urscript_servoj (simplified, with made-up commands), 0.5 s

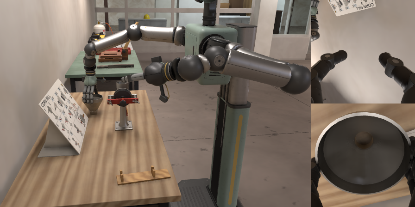R joints 96 26 -124 52 -67 24 46, 674 -325 113, 0 0 -100, 29 96 0, 124, tips 0 -71 146, 23 66 147, 0 71 147, -23 67 147. L joints 103 119 -87 122 -35 37 -18, 450 421 440, 72 -63 -29, 68 72 12, 46, tips 0 32 145, 23 -103 129, 0 -31 146, -23 -103 129. Torso joints 715. Base. Camera 485 1337 696, -12 -93 -36, -99 13 1
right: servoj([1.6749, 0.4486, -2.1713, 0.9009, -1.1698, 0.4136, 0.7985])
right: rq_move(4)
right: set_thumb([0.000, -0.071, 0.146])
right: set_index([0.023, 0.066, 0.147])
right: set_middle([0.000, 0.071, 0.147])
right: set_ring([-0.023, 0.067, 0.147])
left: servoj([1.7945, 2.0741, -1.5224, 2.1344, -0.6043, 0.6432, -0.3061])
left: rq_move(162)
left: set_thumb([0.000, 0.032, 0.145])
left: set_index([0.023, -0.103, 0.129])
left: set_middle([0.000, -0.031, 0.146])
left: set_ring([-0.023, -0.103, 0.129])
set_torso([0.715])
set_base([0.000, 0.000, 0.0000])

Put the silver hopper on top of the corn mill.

right: servoj([1.7137, 0.4622, -2.1603, 0.9309, -1.2036, 0.4137, 0.7980])
right: rq_move(35)
right: set_thumb([0.000, -0.031, 0.150])
right: set_index([0.023, 0.045, 0.150])
right: set_middle([0.000, 0.048, 0.152])
right: set_ring([-0.023, 0.045, 0.150])
left: servoj([1.7947, 2.0763, -1.5221, 2.1351, -0.6044, 0.6446, -0.3067])
set_base([0.000, 0.000, 0.0001])
